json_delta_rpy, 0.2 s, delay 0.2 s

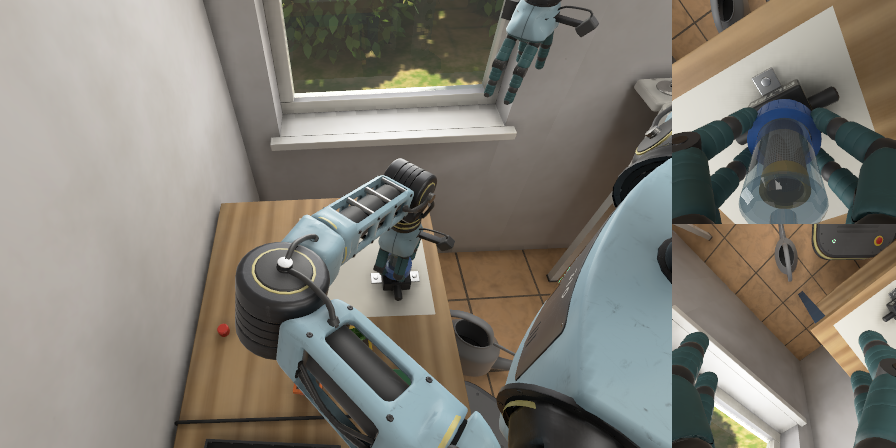R 348 -398 1115, 0 0 -100, 0 100 0, 112, tips 19 -66 131, 19 66 131, -19 66 131, -19 -66 131. L 369 -82 861, 0 0 -100, -21 98 0, 38, tips 19 27 130, 19 -27 130, -19 -28 130, -19 28 131. Base. Camera 164 316 1555, 41 -45 -79, -78 -63 -4

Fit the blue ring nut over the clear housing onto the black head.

{"left": {"rotation": {"roll": 0.0, "pitch": 0.0, "yaw": 4.7}, "grip": 0.47, "thumb": {"thumb_x": 0.2, "thumb_y": 6.9, "thumb_z": 0.1}, "index": {"index_x": 0.0, "index_y": -7.5, "index_z": 0.2}, "middle": {"middle_x": 0.0, "middle_y": -5.7, "middle_z": 0.1}, "ring": {"ring_x": 0.0, "ring_y": 5.9, "ring_z": 0.0}}}
